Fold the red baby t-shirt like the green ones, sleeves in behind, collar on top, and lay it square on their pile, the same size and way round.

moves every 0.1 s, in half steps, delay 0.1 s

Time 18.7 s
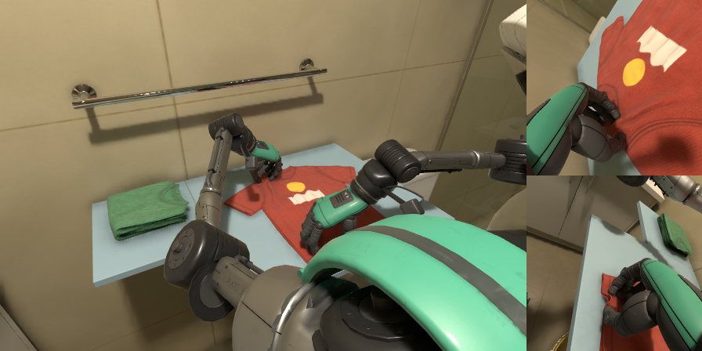C533 R531612359498600500401498489009t517541620i521563623m504568624r488568622l472570609e635577389 L499612427492596525410503457006t517457619i520439623m504434623r488432622l472430609e478582326

Rt499497502i500499500r500495500l500495500 L498504499t500501501i500503500m500504500r500506500l500506500
R501504498t499493503i500501501r500496500l500496500 L498506499t499506503i500501501m500502501r500506500l500506500
R500506500t499493503m500499501r500496500l500496500 Lt499507503i500500501r500505500
Rt500494502i500502501 Lt499507503i501499501l500503500
Rt500494502l500498500 L498508501t499506502i501498501r500502500l500503500
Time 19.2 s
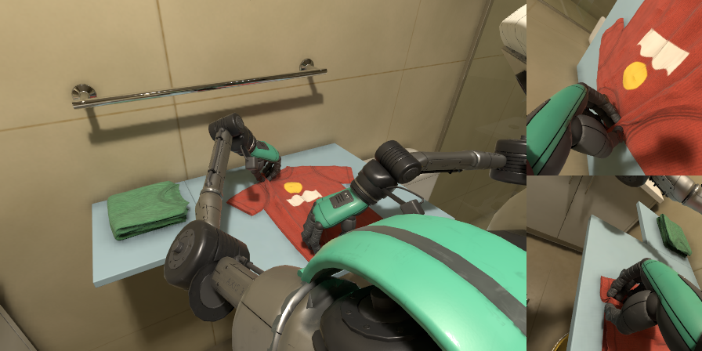C533 R531612359498600500401498489010t516538622i521561624m504565624r488562622l472564609e636577389 L499612427492596525410503457007t516461621i520441623m504438624r488440622l472438609e478582326

Ri500502501r500499500 Lt499505502m500500501r500502500
Rt500494502 Lt499504501i500497501m500499501r499500500l500501500
Rt499492502i500504501m500502501r500503500l500503500 Lt500505501i500495502m500497501r500496500l500495500
Rt499490502i500505501m500504501r500507500l500507500 Lt500508501i500492502m500494500r500491500l500491500
Rt499490502i500506501r500508500l501508500 Lt500508501i500491502m500494500r500491500l500491500
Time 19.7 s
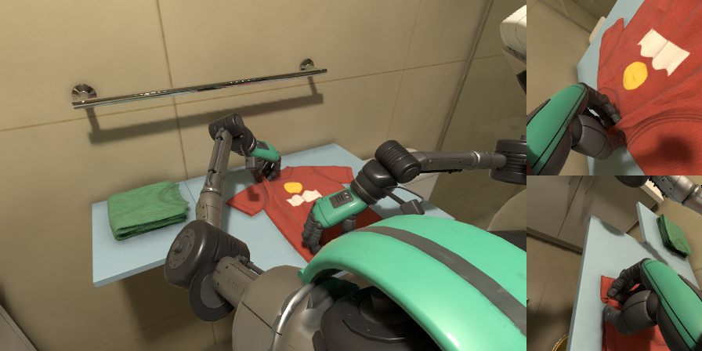C533 R531612359498600500401498489017t515533623i521565625m504566625r488565622l472567609e635577389 L499612427492596525410504457018t515469623i520439624m504434625r488436622l472434609e478581326

R502506501t500489502m500504501 Lt500508501i501490502l500494500
Rt500490502i501504501 Lt500507501i501491501r500497500
Rt500490501m500502500l500501500 Li501491501
Rt500491501i501503500m500502500 L498508499t501504501
R499506502t500500501i500499500m500499500r500495500l500495500 Lt501497500i500498501r500505500l500504500
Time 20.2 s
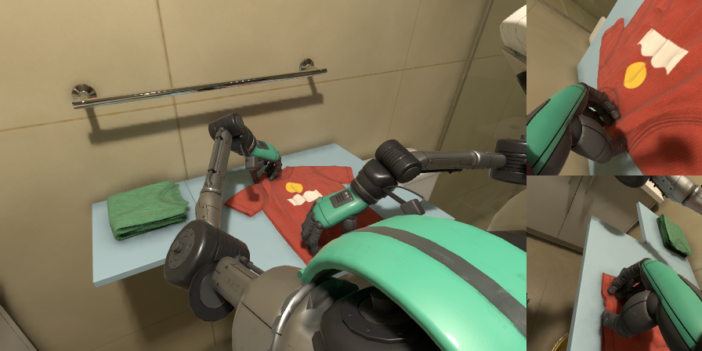C533 R531611359498600500401498489028t515526624i521569625m504569625r488569622l473571609e635577389 L499611426491596525410503457029t514475624i521431625m504432625r487431622l472430609e478581326

Rt501509499i500495499m500497499r500494500l500494500 Lt502486497i500506499m500503499
Rt502518496i499490498m500494499 Lt503476492i500512497m500506498
Rt503526491i499487496m500493498 Lt503473490i500515496m500507498l501502500
R499504502t503522491i499488496m500494498r500498500l500498500 Lt503477490i500514496m500507498r500502500l501502500
Rt501511496i500493498m500496499r500498500l500497500 L498506501t501487495i499509498m500505499r500502500l500503500
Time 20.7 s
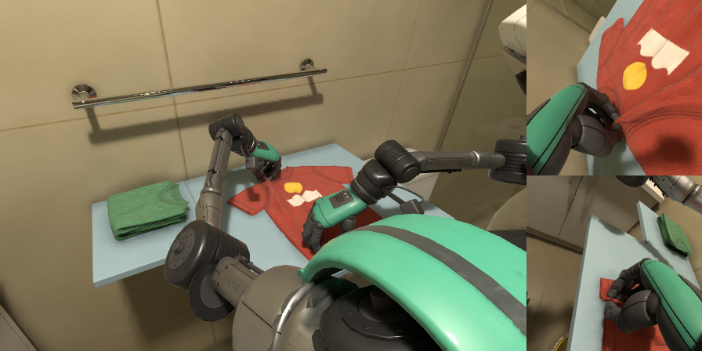C533 R531612359498600500401498489002t516544620i520560623m504562623r488562622l473564609e635577389 L499612427492596525410504457001t517455619i521440623m504438623r487437622l473435609e478582326

R500504500t501505499i500495499m500498500r500498500 Lt501490496i499508498r500503500l500503500
Rt500501500i500496499r500498500l500498500 Lt500494498i499507499r500503500l500503500
R500506500t500499501i500498500r500497500l500498500 Lt500498500i500505500m500502500r500503500l500503500
Rt500496502i500499501m500500501l500498500 Lt500502501i500503500
Rt500495502i500500501 Lt499503502i501501500m500501501r500502500l500502500
Rt500495502i500501501l500499500 Lt499504502r500502500l500502500
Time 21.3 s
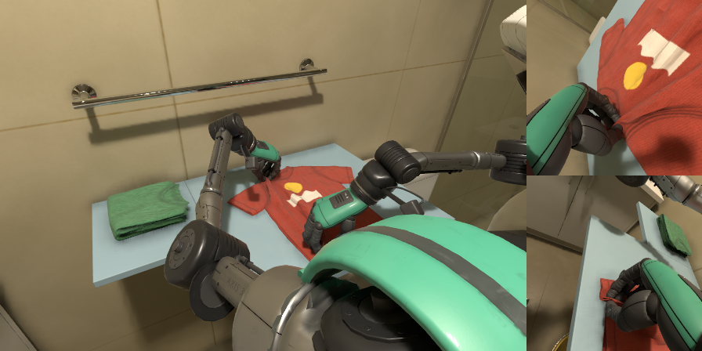C533 R531612359498600500401498489004t516541622i521559624m504561624r488559622l472561609e635577389 L499612427492596525410504457002t516457621i520441624m504439624r487441622l472439609e478581326

Lt499504502i500500501r500501500l500501500
Rt500495502i500502501m500501501r500502500l500502500 Lt499506502i500498501m500499500r500498500l500498500
Rr499500500l500501500 Lt499506502i500495502r500498500
Rt500502500i500499500m500499500r500498500l500499500 Lt500499500i500498500m500501500r500501500l500501500
Rt501508498i500496499m500498500l500497500 Lt501493498i500501500m500503500
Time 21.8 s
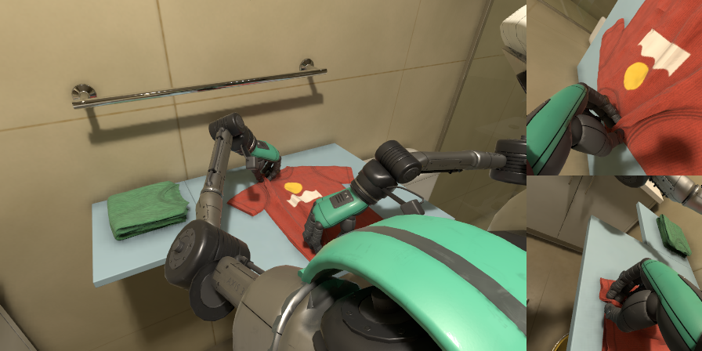C533 R531612359498600500401498489007t515539623i520559625m504561625r487559622l472561609e635577389 L499612427492596525410504457010t515464624i521441624m504439625r487440622l472438609e478581326

R501506502t501507498 Lt501491497
Rt502512496i500493498m500496499r500499500 Lt502486495i500505499m500504499
Rt502514494i500491497m500496498r500499500l500499500 Lt502483493i500508497m500505498r500501500l500501500
R500506500t503522489i500486494m500493497r500498500l500499500 Lt503474486i500514494m500508496
Rt503525487i499484494m500493497 Lt504472485i500516494m500509496r500501500
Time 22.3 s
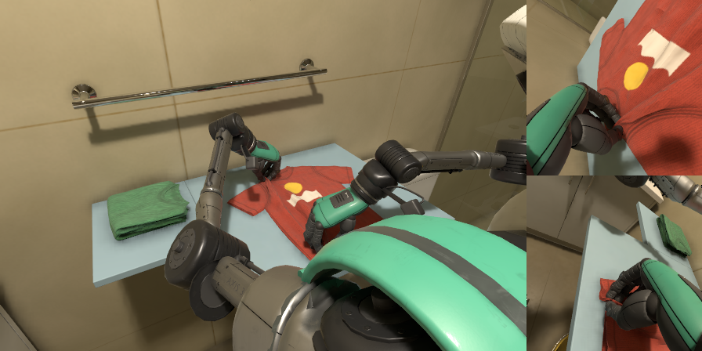C533 R531612359498600500401498489001t515543622i521558624m504559624r488556622l472558609e636577389 L499612427492596525410504457000t516457622i521441624m504442624r487443622l472442609e478581326

R500506500t505532481i499480491m500490496 L496508499t505468480i499519492m501510495r500501500
Rt505534479i499479490m501490496l500499500 Lt505467479i499520492m501511495l500501500
Rt506534479i499478490m501489496r500499500 Lt505466479i499521491m501512495r500501500
Ri499477490l500499500 Lr500501500l500501500
R499506502i501477490 Lt503465478r500502500l501502500
Rt507534478i501476489m501489495r500499500l500499500 Li490516493m501513494r500502500
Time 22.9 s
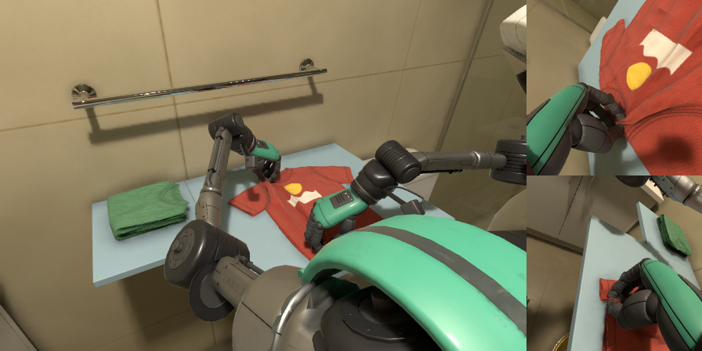C533 R531612359498600500401498489000t514544622i518558625m504557624r488555622l472557609e636577389 L499611427492596525410504457000t515451620i529447623m504442625r488445622l472443609e478581326

Rr500498500l500498500 Lt506472481i491514494r500502500l500502500
Li493516493
Lt510473482i498519491l500501500
L498508501m501515493r500501500
hold
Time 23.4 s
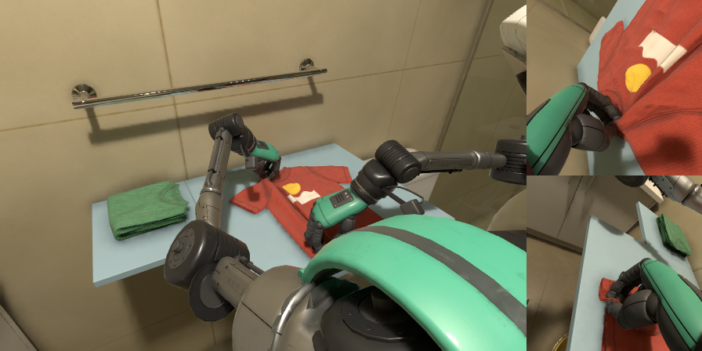C533 R531612359498600500401498489000t515544622i520558625m505557624r488553622l472555609e636577389 L499612426492596525410503457000t510448619i521445624m504441626r488447622l472445609e478582326

Ri499476489
Li500520491
Rt506535478
L498504501
R501502498 L496502501
R501496498 L496496499
R499488498m500488495 L496488499
R497480495 L497478497
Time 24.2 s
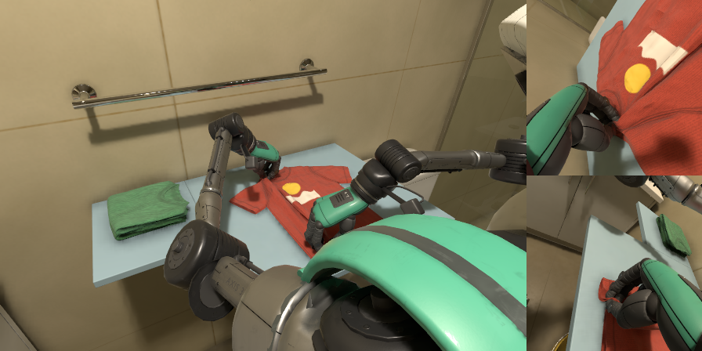C533 R531611359498600500401498489000t516545622i522558625m505557625r488553622l472555609e635577390 L498611426491596525410503457000t509449619i520444624m502441626r488448622l472445609e478581326

R497474495i498475489 L497472495502500501500
R497472495 L499472496
R497472495499500498500r500499499l501499500 L499472498
R497472495t506536477m500488494 L499474498
R499476498i499475488 L497476497499498502500
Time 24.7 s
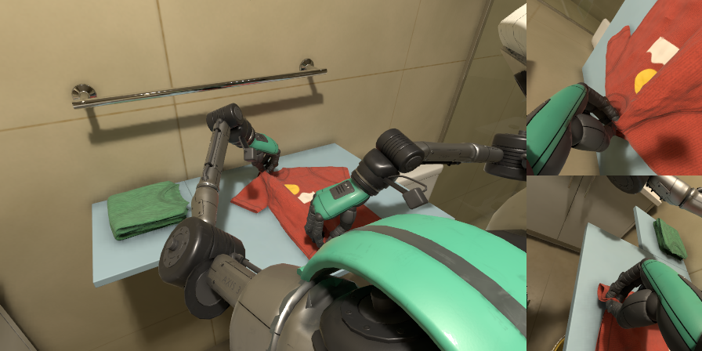C533 R530604358499600500401499489000t515545622i521558625m504556625r488553622l473554609e632574391 L498604425491596526410503457000t509449619i520444624m502441626r488448622l472445609e476579326

R499480498r500499500 L499480498
R499486498 L499486498
R499492498 L501492498
hold
hold
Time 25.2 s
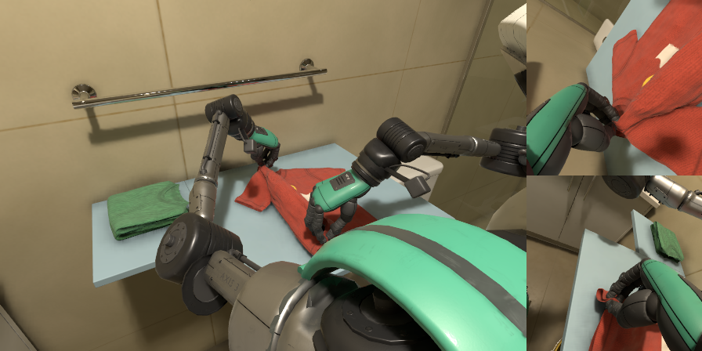C533 R530601358499600499401499489000t515545622i520558625m504556625r488552622l473554609e631573392 L498601425490596525410502456000t509449619i520444624m502441626r488448622l472445609e476578326

hold
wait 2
R499494498 L497494497502500501500
R496486493 L493488494
R491476487 L489478489502500501500
R486468484 L486468484504500501500
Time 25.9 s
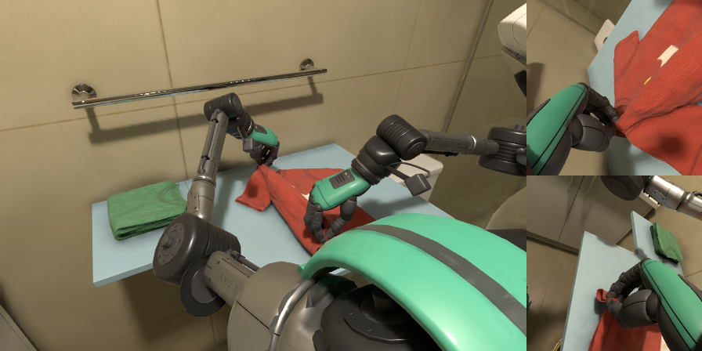C533 R529597356499600500401499489000t515545622i520558625m504556625r488552622l473554609e629572392 L496597423490596527410502456000t509449619i520444624m502442626r488448622l472445609e475578325

R481458480 L481458480
R477452477 L477454477504502501500
R476448475501502498500 L475450476503502503500
R476446475 L474446476505500504500
R474448474 L474446474505500504500
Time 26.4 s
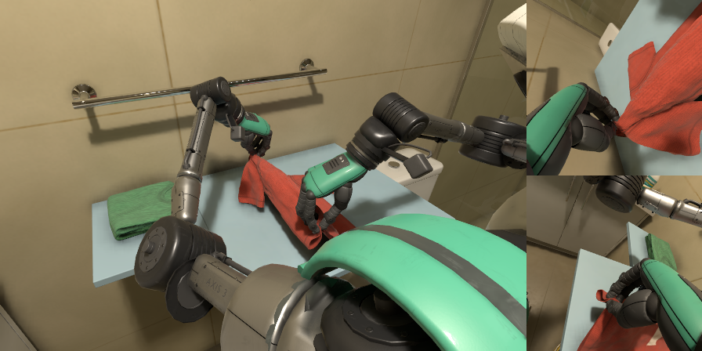C533 R524586351500600500400500490000t515545622i520558625m504556625r488552622l473554609e617566395 L491586418488595530410502457000t509449619i520444624m502441626r488448622l472445609e470575321

R474450476 L472450473
R474450476 L472452475503500503500
R472450475 L471454477
R469450477 L469452477503500503500
R467450476 L467450476503500503500
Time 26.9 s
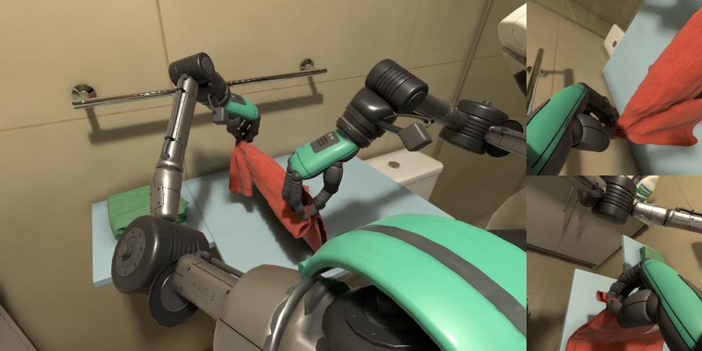C533 R516573345500600500401500490000t515545622i520558625m504556625r487552622l473554609e604558394 L483574412486593533410502457000t509449619i520444624m502441626r488448622l472445609e465571318

R466448474 L466448474505500504500
R464448473 L466448474
R466450474 L466452474503500503500
R465452478 L465452478
R467454478 L467456478501500502500
